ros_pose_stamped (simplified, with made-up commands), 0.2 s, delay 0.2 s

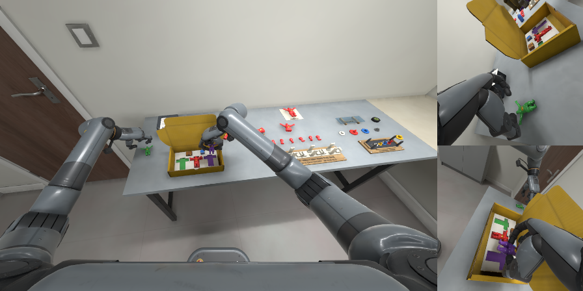R 551 33 111, -7 -6 -100, 20 98 -7, 11, tips 17 27 108, 25 64 109, 6 45 64, -14 42 56. L 616 400 69, 20 8 -98, -57 82 -4, 24, tips 17 -18 108, 26 -73 109, 6 -43 75, -13 -41 67. Base. Head 0 50. Camera 127 0 645, 64 0 -77, 0 -100 0
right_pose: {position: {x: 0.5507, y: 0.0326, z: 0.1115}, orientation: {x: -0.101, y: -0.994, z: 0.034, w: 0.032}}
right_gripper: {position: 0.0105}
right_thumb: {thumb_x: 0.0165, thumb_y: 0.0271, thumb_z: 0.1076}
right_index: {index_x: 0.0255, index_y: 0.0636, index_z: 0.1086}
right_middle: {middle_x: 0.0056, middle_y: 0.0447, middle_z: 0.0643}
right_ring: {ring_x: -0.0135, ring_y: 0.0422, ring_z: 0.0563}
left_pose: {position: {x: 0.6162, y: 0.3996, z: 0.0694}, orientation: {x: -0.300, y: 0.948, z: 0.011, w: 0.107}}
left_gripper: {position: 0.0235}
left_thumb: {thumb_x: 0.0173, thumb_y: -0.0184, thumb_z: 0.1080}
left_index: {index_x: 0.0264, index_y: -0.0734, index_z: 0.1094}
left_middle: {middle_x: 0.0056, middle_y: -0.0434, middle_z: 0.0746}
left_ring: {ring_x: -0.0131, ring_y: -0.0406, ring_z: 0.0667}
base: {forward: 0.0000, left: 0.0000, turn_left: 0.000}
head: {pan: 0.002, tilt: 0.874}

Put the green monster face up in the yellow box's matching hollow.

right_pose: {position: {x: 0.5521, y: 0.0442, z: 0.0721}, orientation: {x: -0.027, y: -0.999, z: 0.037, w: 0.030}}
right_gripper: {position: 0.0000}
right_thumb: {thumb_x: 0.0173, thumb_y: 0.0302, thumb_z: 0.1062}
right_index: {index_x: 0.0245, index_y: 0.0588, index_z: 0.1066}
right_middle: {middle_x: 0.0056, middle_y: 0.0447, middle_z: 0.0642}
right_ring: {ring_x: -0.0134, ring_y: 0.0423, ring_z: 0.0562}
left_pose: {position: {x: 0.6162, y: 0.3997, z: 0.0693}, orientation: {x: -0.300, y: 0.948, z: 0.010, w: 0.107}}
left_gripper: {position: 0.0238}
left_thumb: {thumb_x: 0.0174, thumb_y: -0.0185, thumb_z: 0.1081}
left_index: {index_x: 0.0266, index_y: -0.0738, index_z: 0.1093}
left_middle: {middle_x: 0.0056, middle_y: -0.0435, middle_z: 0.0739}
left_ring: {ring_x: -0.0132, ring_y: -0.0406, ring_z: 0.0668}
